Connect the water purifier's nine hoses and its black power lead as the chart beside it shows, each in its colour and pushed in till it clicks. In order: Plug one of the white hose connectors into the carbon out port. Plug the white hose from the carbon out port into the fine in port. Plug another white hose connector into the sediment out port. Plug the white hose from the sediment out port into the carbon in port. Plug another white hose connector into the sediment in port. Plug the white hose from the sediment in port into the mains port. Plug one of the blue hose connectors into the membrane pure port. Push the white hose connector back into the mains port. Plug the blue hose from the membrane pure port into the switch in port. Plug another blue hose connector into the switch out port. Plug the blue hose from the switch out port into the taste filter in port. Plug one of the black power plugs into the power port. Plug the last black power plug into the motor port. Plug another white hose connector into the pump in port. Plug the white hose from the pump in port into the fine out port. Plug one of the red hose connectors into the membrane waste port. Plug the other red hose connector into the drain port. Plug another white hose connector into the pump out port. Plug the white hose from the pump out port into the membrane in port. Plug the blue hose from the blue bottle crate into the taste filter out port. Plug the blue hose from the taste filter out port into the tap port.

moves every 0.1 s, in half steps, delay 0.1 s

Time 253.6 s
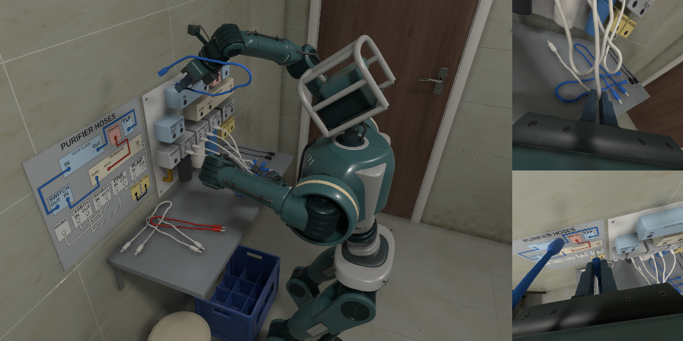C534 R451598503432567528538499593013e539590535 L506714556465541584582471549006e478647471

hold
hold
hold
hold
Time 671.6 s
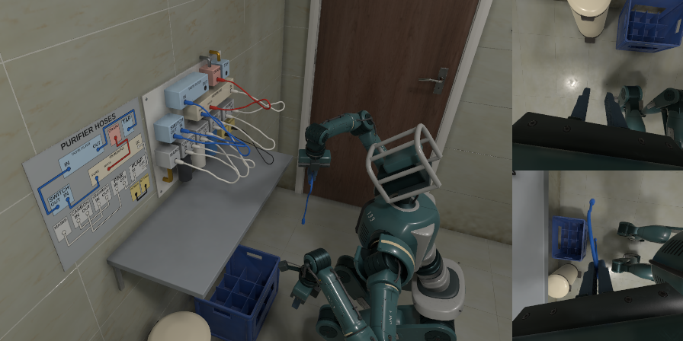C534 R557705545500598517600500496005e607668589 L540755446483598510552500585028e586737385

hold
hold
R500498500 L500498500
R500492500e501490497 L500492500e500494500
R502484499e501482497 L500484500e500484500
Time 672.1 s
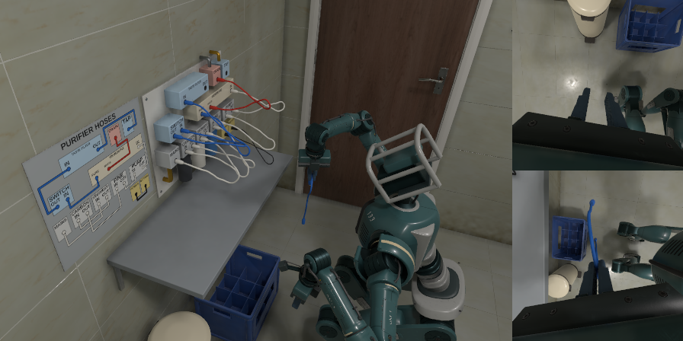C534 R557704545501598517600500496005e607667589 L540755446483598510552500585028e586736385

R502476499e500474500 L500476500e500474500
R500468500e500468500 L500468500e500468500
R500460500e499462498 L500460500e500462500
R500452500e498458496 L500454500e498458501
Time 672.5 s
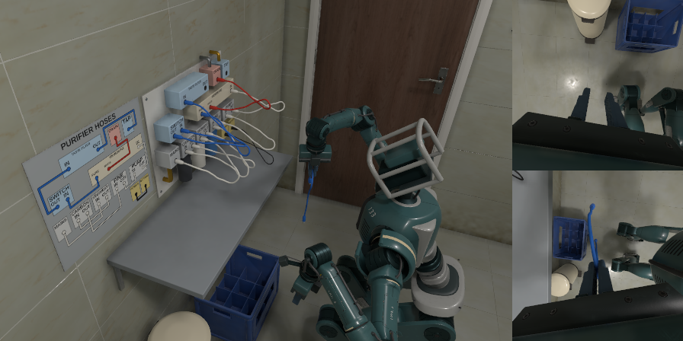C534 R557698545500598517600500496005e607662589 L540749446483598510552500585028e586732385

R500448500e500456496 L500450500e496454502
R500452500e500456496 L500452500e498456501
R500458500e499458498 L500458500e500460500
R500460500e498460501 L500462500e500460500
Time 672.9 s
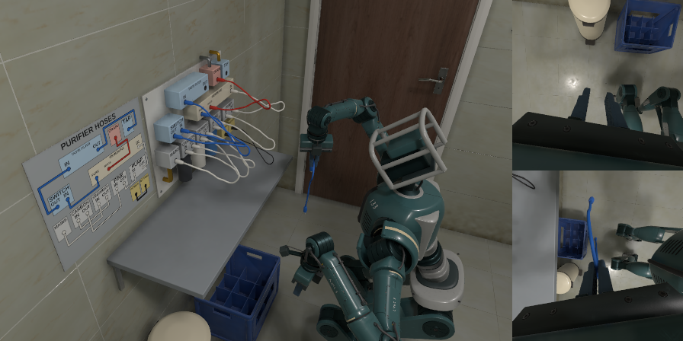C534 R557687545500598517600500496005e607651588 L540737446483598510552500585028e585720385

R500460500e498460501 L500460500e502460499
R500458500e500458500 L500458500e500458500
R500456500e499456498 L500456500e500458500
R500456500e499456498 L500456500e500456500
